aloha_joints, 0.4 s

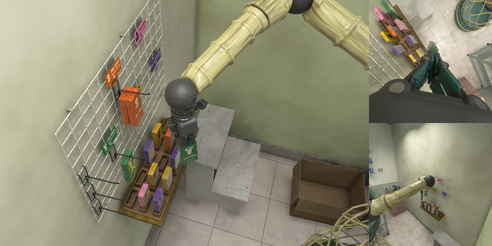R joints 115 34 62 93 111 83 24, 790 -159 398, -6 -9 -99, -46 89 -5, 1. Torso joints 782. Base. Camera 740 496 1301, 5 -62 -78, -100 -8 0
[2.016, 0.587, 1.076, 1.620, 1.929, 1.443, 0.423, 0.01, 0.782, 0.000, 0.000, 0.000]

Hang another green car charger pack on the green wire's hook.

[1.909, 0.427, 1.156, 1.410, 1.943, 1.511, -0.195, 0.00, 0.782, 0.000, 0.000, 0.000]
